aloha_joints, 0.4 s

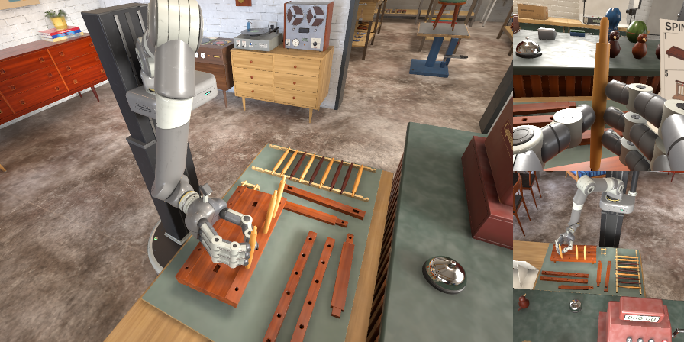R joints 27 63 -18 119 4 -109 135, 612 -309 970, 98 -9 -17, -9 -99 5, 7, tips 0 -16 175, 30 15 177, 0 15 178, -30 15 178. Torso joints 866. Base. Camera 856 -586 1500, -45 63 -64, 83 55 -5
[0.467, 1.099, -0.321, 2.081, 0.066, -1.901, 2.364, 0.05, 0.000, -0.016, 0.175, 0.030, 0.015, 0.177, 0.000, 0.015, 0.178, -0.030, 0.015, 0.178, 0.866, 0.000, 0.000, 0.000]

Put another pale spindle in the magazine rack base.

[0.476, 1.115, -0.314, 2.072, 0.069, -1.907, 2.359, 0.00, 0.000, 0.003, 0.167, 0.030, 0.004, 0.173, 0.000, 0.003, 0.173, -0.030, 0.003, 0.173, 0.866, 0.000, 0.000, 0.000]
